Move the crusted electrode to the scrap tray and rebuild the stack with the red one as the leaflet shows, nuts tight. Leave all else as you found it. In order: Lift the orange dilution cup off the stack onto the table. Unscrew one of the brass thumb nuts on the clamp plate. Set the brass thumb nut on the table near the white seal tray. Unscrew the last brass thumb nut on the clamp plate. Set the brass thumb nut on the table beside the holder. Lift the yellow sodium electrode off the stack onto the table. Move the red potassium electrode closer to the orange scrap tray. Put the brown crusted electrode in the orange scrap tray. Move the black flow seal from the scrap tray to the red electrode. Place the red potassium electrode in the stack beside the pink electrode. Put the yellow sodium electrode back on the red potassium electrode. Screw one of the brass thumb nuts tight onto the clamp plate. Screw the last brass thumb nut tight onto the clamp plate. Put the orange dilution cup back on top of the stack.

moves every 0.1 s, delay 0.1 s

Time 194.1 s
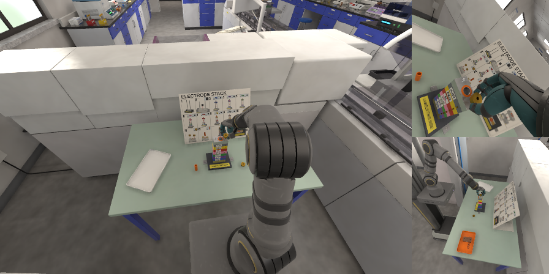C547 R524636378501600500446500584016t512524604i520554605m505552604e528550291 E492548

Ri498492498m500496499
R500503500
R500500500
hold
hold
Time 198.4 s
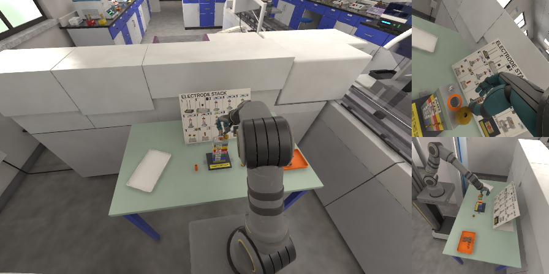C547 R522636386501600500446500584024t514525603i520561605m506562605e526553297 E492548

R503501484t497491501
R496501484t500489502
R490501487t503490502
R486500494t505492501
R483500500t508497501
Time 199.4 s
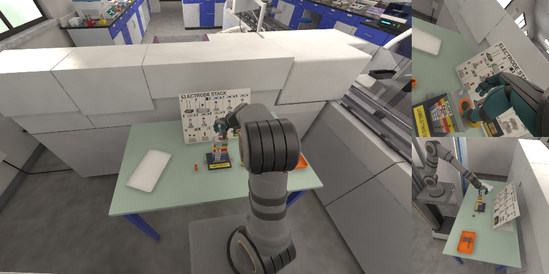C547 R517637383501600500446501584040t517509605i520561605m506562605e526552295 E492548

R514500510t496509499
R517500504t494505500
R517500498t493501500
R514501491t492497501
R510501486t493494501
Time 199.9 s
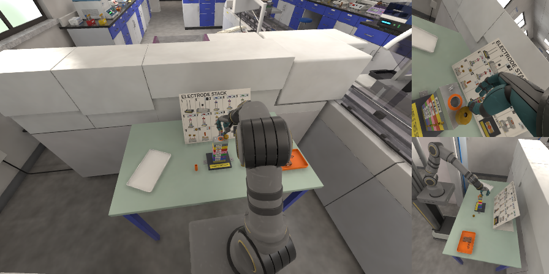C547 R522637386500600500446500584024t516525603i520561605m506562605e526553298 E492548

R503501484t495490502
R497501484t499487502
R490501487t502486502
R486500492t507488501
R483500499t511494501
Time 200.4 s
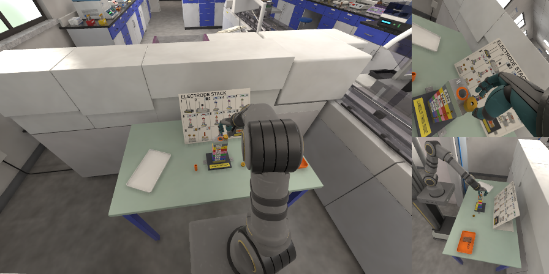C547 R523637381501600500446500584032t503517604i520561605m506562605e527551293 E492548

R484500505t512500501
R489500511t510506501
R494500515t506509500
R502500516t503511500
R508500514t499511499
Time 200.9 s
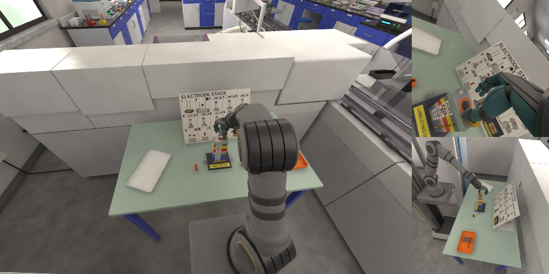C547 R518637383501600500446501584041t518508605i520561605m506562605e526552295 E492548

R514500509t496510499
R517500504t494507499
R517500498t493502500
R515501492t491498500
R510501487t492494501
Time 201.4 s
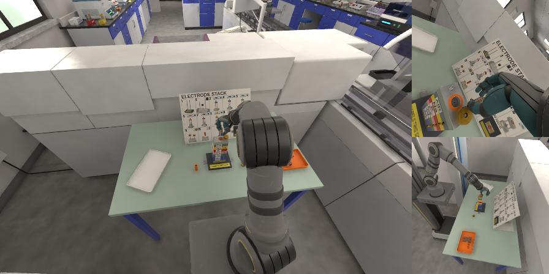C547 R522637386500600500446500584022t517527603i520561605m506562605e527553297 E492548

R504501484t493490502
R497501484t497486502
R490501486t501485502
R485501492t506486502
R483500496t510491502
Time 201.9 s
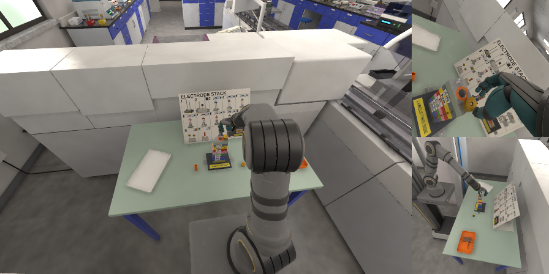C547 R522637380501600500446500584034t502515603i520561605m506562605e527551293 E492548

R488500497t512498501
R496500495t511504501
R510499494t507507500
R519499494500496500500t501507500
R517499497500477500500t497506500
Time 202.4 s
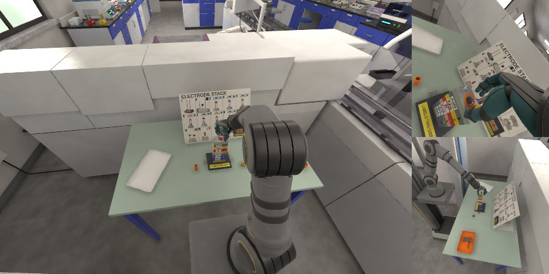C547 R521637379501600500446500584037t516512605i520561605m506562605e528550292 E492548

R509499499500454500500e503514530
R503500501500438501500
R501500501500431501500
R501500500499430501500
R502500499499433500500
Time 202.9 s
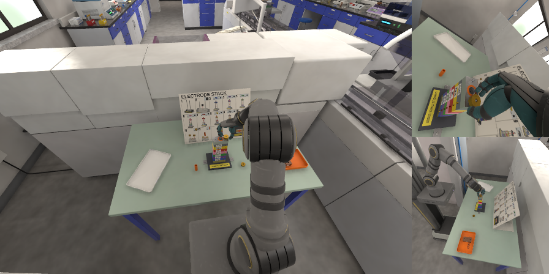C547 R524637378501600501403500526032t513517605i520561605m506562605e530559308 E492548

R502500499499453501500
hold
R501500500500493500500
R500500500
R500500500500500500500
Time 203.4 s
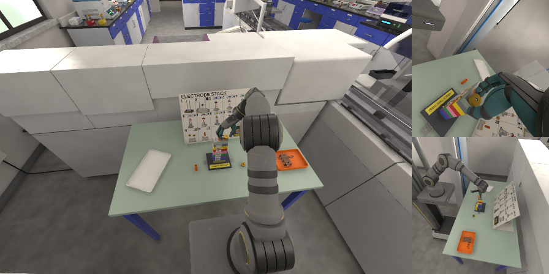C547 R524637378500600500403500475032t513517605i520561605m506562605e532566315 E492548

R500500500t500504500i500498500m500497500
R500500499500502500500t500506500i500496500m500495500
R500500499500505500500i500496500m500495500
R500500499500513500500t500506499i500496500m500495500
R500499500499523500500t500502500i500496500m500495500
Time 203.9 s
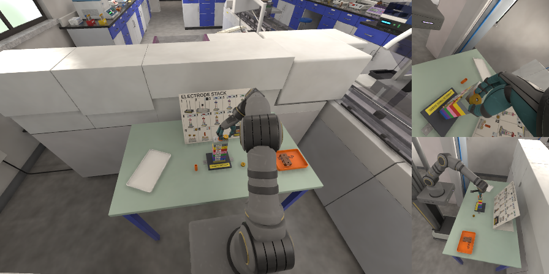C547 R524637378500600500402500478024t513521605i520558605m506557605e532565315 E492548

R500499500500536500500t500500499i500496500e494480478
R499499500500547500500t501503499i500501500m500499499
R500499499500555500500t501509498i500499500m499498499
R500499499500557500500t502515497i499496499m499496498
R500499499500558500500t502516496m499494498
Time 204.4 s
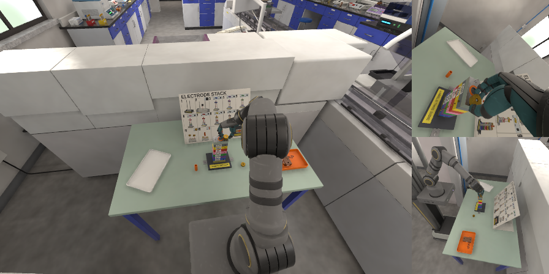C547 R524637378500600500407500538020t511522604i520555605m505554605e530557305 E492548

R499500500500558500500t503515496i499494498m500493497
R499500500500558500500t504515496i499493498
R499500500500557499500
R499500500500554499500m500493498
R499501500501550500500e466501483
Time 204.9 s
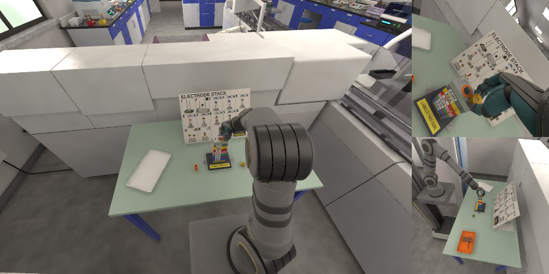C547 R524637378500600499468501595017t510525604i520555605m505554605e528549289 E492548

R499502500501549500500
R499501500500552499500
R499499501500555498500
R498498501501557498500
R498498502501558498500
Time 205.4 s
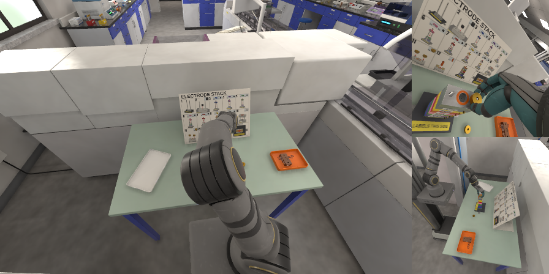C547 R524637378499600499544502590016t511525604i520555605m505554605e503555284 E492548

R499499502501558498500
R499500502500558498500
R500500501500558499500
R500500501500559499500t506513496m499492497
R500500501499559499500
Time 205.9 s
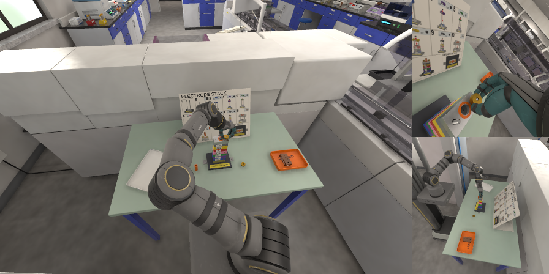C547 R524637378499600501597501526016t510525604i520555605m505554605e481582291 E492548

R501500501499558499500
R501500501499558500500e529523551
R501500500499558500500
R501501500499558500500e545508547
R501500500499548500500
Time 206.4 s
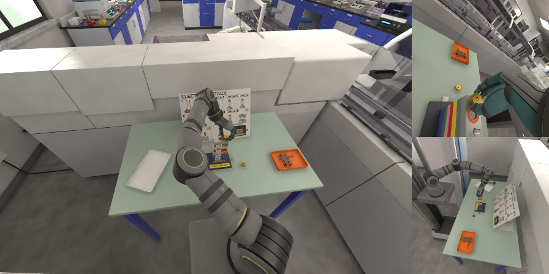C547 R524637378500600501582500443016t510526604i520555605m505554605e489593310 E492548

R501499500499530500500
hold
Rt507513496i499492497
hold
hold
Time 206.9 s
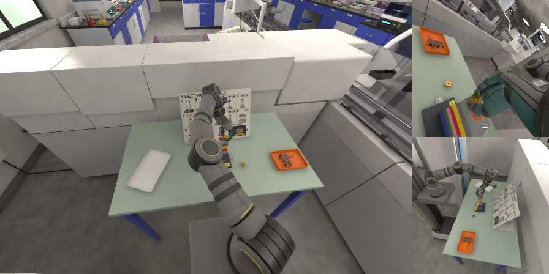C547 R524637378501600500558500419016t511525604i520555605m505553605e500594320 E492548

Rt503507498i499496499m500496498
Rt499500500i500500501m500501500
Rt500499500i500501500
Rt500499500i500502500m500502500
Rt501498500i500502500m500502500
Rt501498500i500503500m500503500
Rt501493500i500506500m500507500
Rt502494500i500505500
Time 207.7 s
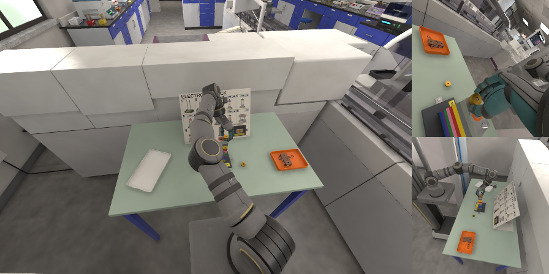C547 R524637378501600500558500418023t510522604i520558605m505557605e500594320 E492548

hold
Rm501502500
hold
hold
R501494500
R501483500500498501500e505485498
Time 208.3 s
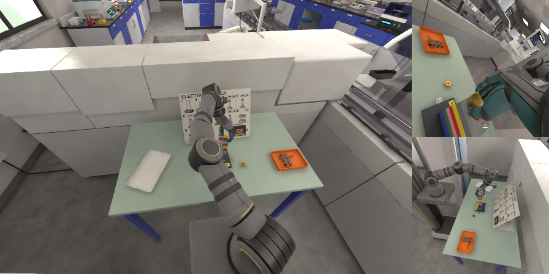C547 R524637378501600500558500418033t512517604i520562605m506563605e500594320 E492548

R503475500500485501500e498476490
R505473499500465500500
R508479497500446500500
R512487496500436499500
R516495495500433499500
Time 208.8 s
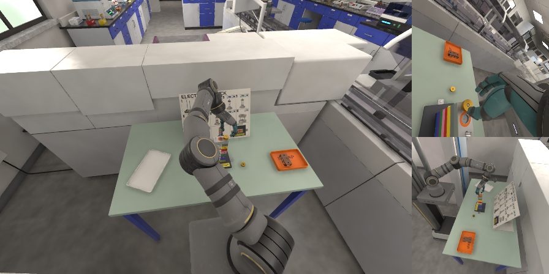C547 R526628377499600500586501449033t512517604i520562605m506563605e496585313 E492548

R517501495500433499500
R516505495500432499500
R514508495500432499500
R514509495500432499500
R513511496501433500500
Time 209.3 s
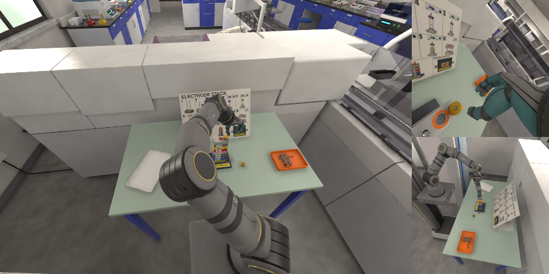C547 R533630375500600499584501554033t512517604i520562605m506563605e496561286 E492548

R512511496501438500500
R509510497501447500500
R507508498500455500500
R507507499500460501500e556488500
R507505499501464501500
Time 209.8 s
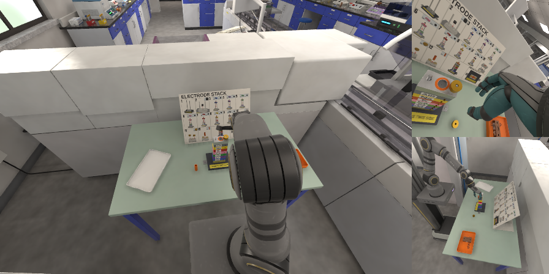C547 R536634374500600499521501598033t512517604i520562605m506563605e525547282 E492548

R508504499501466501500
R507505499501466500500
R507506499500464500500e515503514
R508511499500455500500e515507524
R512516498500448501500e515512536
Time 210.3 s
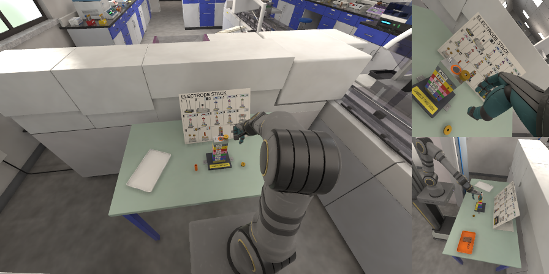C547 R539637373501600499468501595033t512517604i520562605m506563605e534547286 E492548

R517527496501456501500
R521538495501472501500
R524554493501488501500
R525565493
R522572494
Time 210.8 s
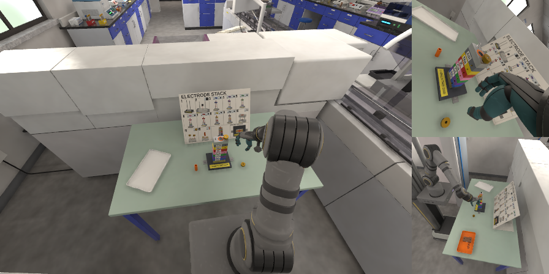C547 R547655371500600500433500574033t512517604i520562605m506563605e540555303 E492548

R516570495
R509557496
R505541498
R502522499
R501510500
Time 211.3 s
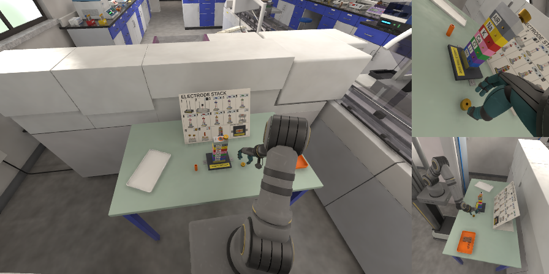C547 R552677370500600500433500574033t512517604i520562605m506563605e546566314 E492548

hold
R500500500
hold
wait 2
R500507500
R500515500499499500500
